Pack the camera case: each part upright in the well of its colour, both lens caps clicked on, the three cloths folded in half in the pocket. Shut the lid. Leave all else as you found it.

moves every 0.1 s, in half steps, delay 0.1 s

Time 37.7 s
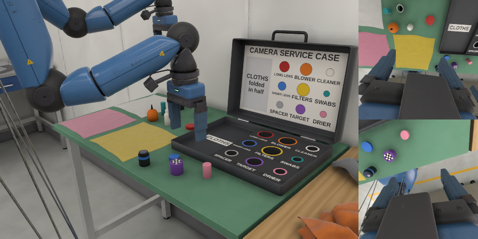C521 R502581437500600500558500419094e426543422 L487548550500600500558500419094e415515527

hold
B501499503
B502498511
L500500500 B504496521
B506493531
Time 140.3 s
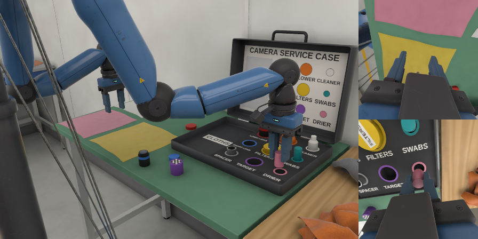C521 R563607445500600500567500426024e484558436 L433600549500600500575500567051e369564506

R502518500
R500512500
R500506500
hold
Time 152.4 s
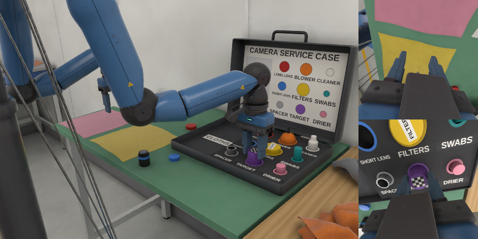C521 R549612461500600500567500426039e473561439 L432600549500600500575500567051e369564506

R500508500
R500508500
R500508500502498500500
R500508500
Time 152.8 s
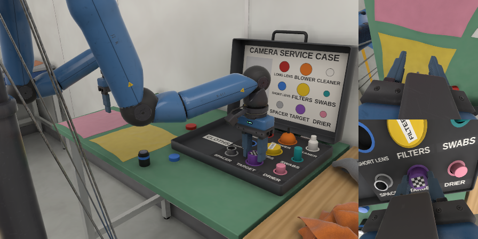C521 R549614461500600500567500426039e473561439 L432600549500600500575500567051e369564506

R500508500500500500500
R500508500
R500508500
R498510500
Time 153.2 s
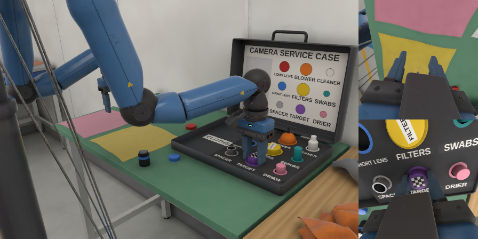C521 R549616461500600500567500426039e473561439 L432600549500600500575500567051e369564506

hold
R500504500
hold
hold
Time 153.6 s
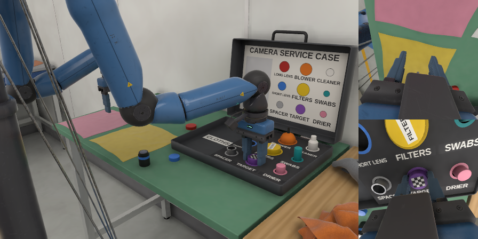C521 R549616461500600500567500426039e473561439 L432600549500600500575500567051e369563506

R500500500
hold
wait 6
R500500500500500500515
hold
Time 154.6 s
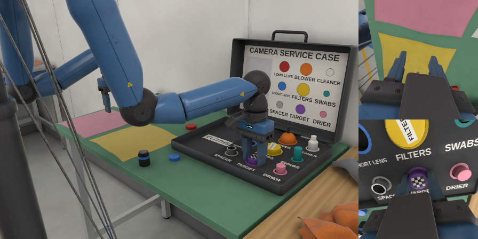C521 R549616461500600500567500426039e472561439 L432600549500600500575500567051e369564506

hold
hold
hold
hold
hold
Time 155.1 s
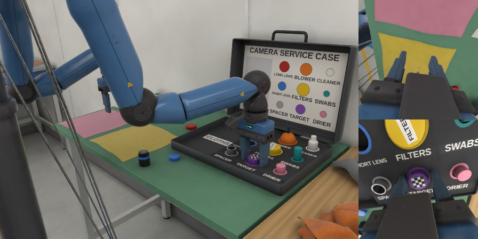C521 R549616461500600500567500426054e472561439 L432600549500600500575500567051e369564506

hold
R500490500
R498480500
R496466501
R492458500
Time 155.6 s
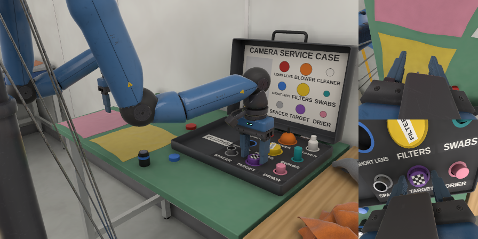C521 R549611461500600500567500426054e472561439 L432600549500600500575500567051e369564506

R490462500
R488474502
R494486501
R498496500
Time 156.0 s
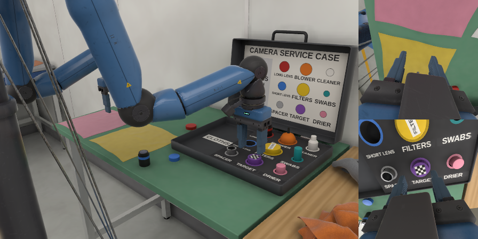C521 R547606461500600500567500426054e471562439 L432600549500600500575500567051e369564506

hold
hold
R480500504
R459498508
R433498513
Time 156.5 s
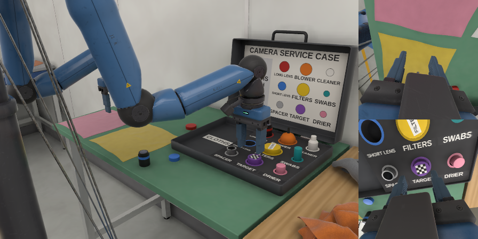C521 R544606462500600500567500426054e468563438 L433600549500600500575500567051e369564506

R415500516
R410500517500500502500
R410500519
R410500519
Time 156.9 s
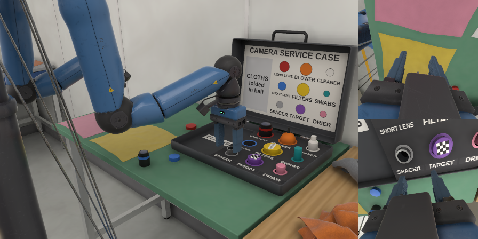C521 R526606465500600500567500426054e452564433 L432600549500600500575500567051e369564506

R410500517
R410500517
R408500517
R408500517
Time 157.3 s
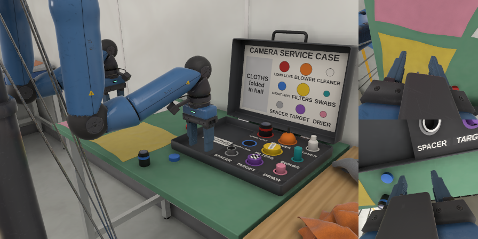C521 R506606469500600500567500426054e439563425 L432600549500600500575500567051e369564506

R410500519
R410500519
R410500519
R410500519
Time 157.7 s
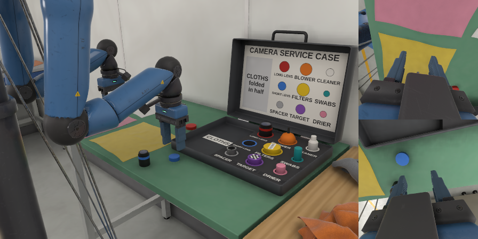C521 R486606473500600500567500426054e434560412 L432600549500600500575500567051e369564506

R412500519
R427500514
R449500510
R473500507
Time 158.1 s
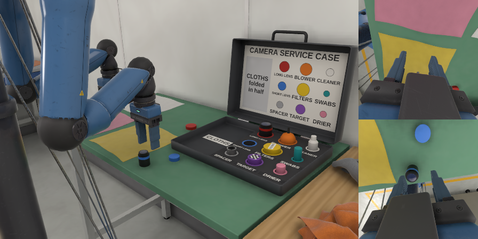C521 R468606476500600500567500426054e439558402 L432600549500600500575500567051e369564506

hold
hold
hold
R498512502
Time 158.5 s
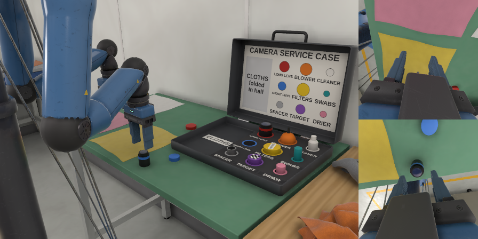C521 R466606477500600500567500426054e439558402 L432600549500600500575500567051e369564506

R499524504500500500497
R499536504500502500497
R498544502
R500540500
